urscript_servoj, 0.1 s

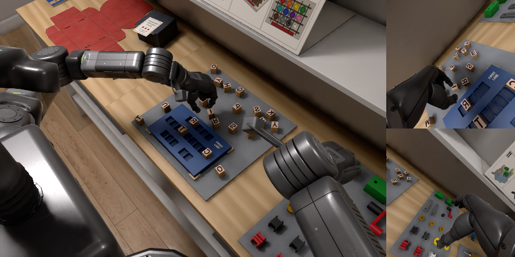R joints 131 59 -111 128 -103 74 -109, 434 -210 1032, 0 0 -100, 100 0 0, 96, tips 15 -12 123, 21 106 124, 4 106 125, -13 107 122, -28 104 102. L joints 61 55 -63 115 50 -68 42, 492 203 854, -2 0 -100, -96 28 2, 12, tips 15 -28 124, 15 -66 126, 6 -43 70, -10 -39 62, -21 -40 57. Torso joints 250. Base. Camera 115 -338 1612, 32 52 -79, 77 -63 -11
servoj([2.2930, 1.0212, -1.9389, 2.2337, -1.8044, 1.2841, -1.8955]) # right
rq_move(0) # right
set_thumb([0.015, -0.012, 0.123]) # right
set_index([0.021, 0.106, 0.124]) # right
set_middle([0.004, 0.106, 0.125]) # right
set_ring([-0.013, 0.107, 0.122]) # right
set_little([-0.028, 0.104, 0.102]) # right
servoj([1.0710, 0.9580, -1.1037, 1.9993, 0.8730, -1.1864, 0.7264]) # left
rq_move(222) # left
set_thumb([0.015, -0.028, 0.124]) # left
set_index([0.015, -0.066, 0.126]) # left
set_middle([0.006, -0.043, 0.070]) # left
set_ring([-0.010, -0.039, 0.062]) # left
set_little([-0.021, -0.040, 0.057]) # left
set_torso([0.250])
set_base([0.000, 0.000, 0.0000])

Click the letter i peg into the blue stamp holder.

servoj([1.0847, 0.9396, -1.1104, 1.8966, 0.9686, -1.0804, 0.5099]) # left
rq_move(223) # left
set_index([0.015, -0.066, 0.125]) # left
set_middle([0.006, -0.042, 0.073]) # left
set_ring([-0.010, -0.040, 0.064]) # left
set_little([-0.021, -0.040, 0.059]) # left
